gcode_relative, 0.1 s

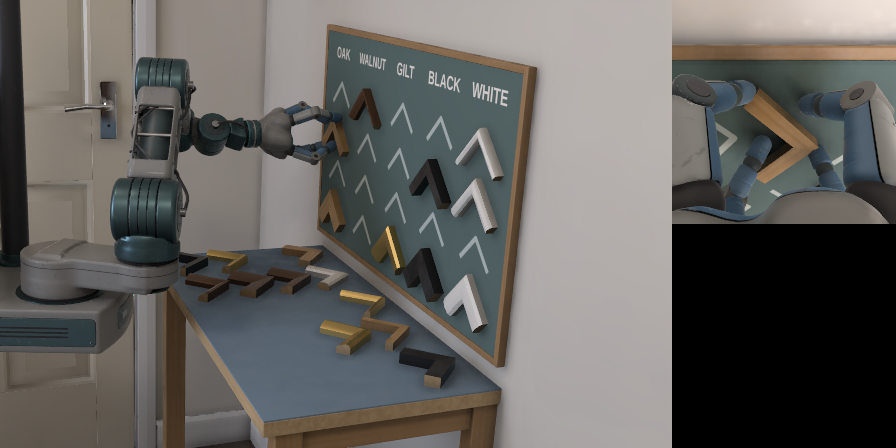R 558 399 283, 96 29 0, 20 -68 71, 85, tips 0 -51 157, 33 0 154, 0 53 157, -33 0 154. Base. Camera 406 -1628 641, 9 96 -27, 100 -8 5

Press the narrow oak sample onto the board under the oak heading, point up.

G91 G1 X0.0 Y0.0 Z0.0 A0.0 B0.0 C0.0 S86.5
M100 (thumb) 0.0 -3.1 0.0
M100 (index) 2.3 0.0 0.1
M100 (middle) 0.0 1.2 0.0
M100 (ring) -2.3 0.0 0.1
